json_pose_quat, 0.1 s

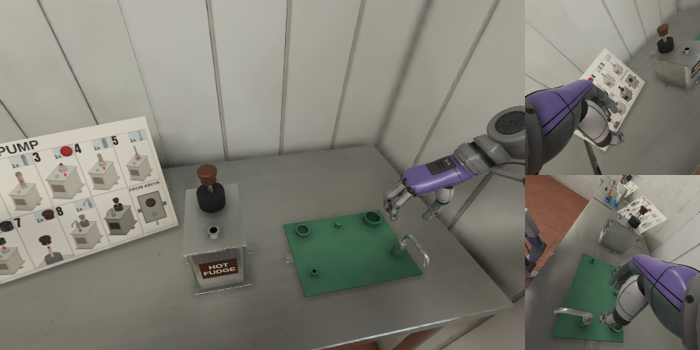R 358 -428 998, 0 1 -100, 39 92 0, 52, tips 15 13 124, 24 81 126, 7 80 125, -10 40 66. L 402 323 1135, 0 1 -100, -91 41 0, 37, tips 15 -21 125, 24 -73 125, 6 -73 126, -10 -40 66. Base. Head -17 41. Camera 114 -25 1416, 72 -22 -66, -30 -96 0
{"right": {"position": [0.358, -0.428, 0.998], "rotation": [0.003, -0.201, -0.980, -0.003], "gripper": 0.052, "thumb": [0.015, 0.013, 0.124], "index": [0.024, 0.081, 0.126], "middle": [0.007, 0.080, 0.125], "ring": [-0.010, 0.040, 0.066]}, "left": {"position": [0.402, 0.323, 1.135], "rotation": [0.001, -0.543, 0.840, 0.003], "gripper": 0.037, "thumb": [0.015, -0.021, 0.125], "index": [0.024, -0.073, 0.125], "middle": [0.006, -0.073, 0.126], "ring": [-0.010, -0.040, 0.066]}, "base": [0.000, 0.000, 0.000], "head": [-0.301, 0.722]}

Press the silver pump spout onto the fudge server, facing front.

{"right": {"position": [0.351, -0.445, 0.971], "rotation": [0.001, -0.175, -0.985, 0.000], "thumb": [0.015, 0.012, 0.124], "index": [0.024, 0.080, 0.126]}, "left": {"position": [0.402, 0.323, 1.134]}}
